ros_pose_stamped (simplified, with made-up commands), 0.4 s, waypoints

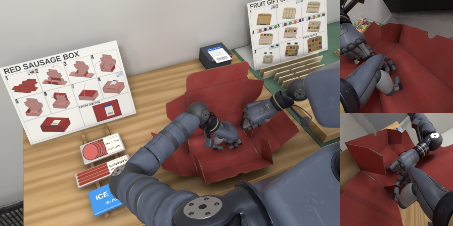R 455 -142 44, 25 9 -96, 4 99 10, 0, tips 18 38 105, 19 52 108, 7 45 63, -10 43 56, -22 42 51. L 431 -38 -3, 0 -1 -100, 25 97 -1, 8, tips 17 -31 105, 18 -63 106, 7 -44 73, -10 -41 65, -21 -39 59. Base. Camera -54 317 832, 65 -20 -74, -34 -94 -4
right_pose: {position: {x: 0.4546, y: -0.1422, z: 0.0439}, orientation: {x: 0.027, y: 0.990, z: 0.050, w: 0.125}}
right_gripper: {position: 0.0000}
right_thumb: {thumb_x: 0.0179, thumb_y: 0.0379, thumb_z: 0.1047}
right_index: {index_x: 0.0195, index_y: 0.0517, index_z: 0.1081}
right_middle: {middle_x: 0.0068, middle_y: 0.0454, middle_z: 0.0627}
right_ring: {ring_x: -0.0101, ring_y: 0.0432, ring_z: 0.0556}
right_little: {little_x: -0.0218, little_y: 0.0418, little_z: 0.0512}
left_pose: {position: {x: 0.4310, y: -0.0383, z: -0.0029}, orientation: {x: 0.128, y: 0.992, z: -0.003, w: 0.002}}
left_gripper: {position: 0.0078}
left_thumb: {thumb_x: 0.0175, thumb_y: -0.0308, thumb_z: 0.1051}
left_index: {index_x: 0.0183, index_y: -0.0634, index_z: 0.1061}
left_middle: {middle_x: 0.0065, middle_y: -0.0438, middle_z: 0.0728}
left_ring: {ring_x: -0.0096, ring_y: -0.0408, ring_z: 0.0650}
left_little: {little_x: -0.0208, little_y: -0.0392, little_z: 0.0589}
base: {forward: 0.0000, left: 0.0000, turn_left: 0.000}

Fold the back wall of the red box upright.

right_pose: {position: {x: 0.4542, y: -0.1435, z: 0.0355}, orientation: {x: 0.026, y: 0.991, z: 0.048, w: 0.123}}
right_gripper: {position: 0.0006}
right_thumb: {thumb_x: 0.0204, thumb_y: 0.0556, thumb_z: 0.0948}
right_index: {index_x: 0.0231, index_y: 0.0335, index_z: 0.0945}
right_middle: {middle_x: 0.0068, middle_y: 0.0446, middle_z: 0.0627}
right_ring: {ring_x: -0.0102, ring_y: 0.0435, ring_z: 0.0553}
right_little: {little_x: -0.0215, little_y: 0.0417, little_z: 0.0513}
left_pose: {position: {x: 0.4320, y: -0.0371, z: -0.0081}, orientation: {x: 0.128, y: 0.992, z: 0.000, w: 0.000}}
left_gripper: {position: 0.0103}
left_thumb: {thumb_x: 0.0171, thumb_y: -0.0288, thumb_z: 0.1063}
left_index: {index_x: 0.0175, index_y: -0.0647, index_z: 0.1072}
left_middle: {middle_x: 0.0065, middle_y: -0.0438, middle_z: 0.0730}
left_little: {little_x: -0.0206, little_y: -0.0392, little_z: 0.0591}
base: {forward: 0.0001, left: 0.0000, turn_left: 0.000}
